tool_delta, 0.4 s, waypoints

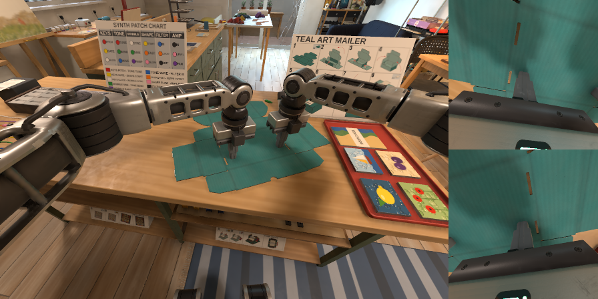R 190 386 416, 0 100 0, 95 0 30, 0. L 27 386 365, 0 100 0, 95 0 30, 0. Base. Head -3 45. Camera 401, 0 71 71, 100 0 0

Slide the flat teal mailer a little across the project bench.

R497495502500500502500 L498493504499500501501 B500500500
